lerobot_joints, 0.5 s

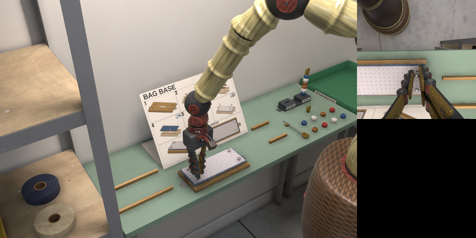R joints -13 20 41 90 0 28 36, 551 118 78, 0 0 -100, 40 92 0, 11. Torso joints 338. Base. Camera 42 965 975, 47 -68 -57, -84 -54 -4
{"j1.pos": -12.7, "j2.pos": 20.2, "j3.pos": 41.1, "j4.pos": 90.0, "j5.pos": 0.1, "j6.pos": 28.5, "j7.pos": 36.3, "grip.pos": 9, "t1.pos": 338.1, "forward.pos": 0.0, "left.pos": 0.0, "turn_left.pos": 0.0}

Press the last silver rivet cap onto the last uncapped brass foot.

{"j1.pos": -12.7, "j2.pos": 21.5, "j3.pos": 41.5, "j4.pos": 89.3, "j5.pos": 0.0, "j6.pos": 27.4, "j7.pos": 36.5, "grip.pos": 0, "t1.pos": 338.1, "forward.pos": 0.1, "left.pos": -0.1, "turn_left.pos": 0.0}
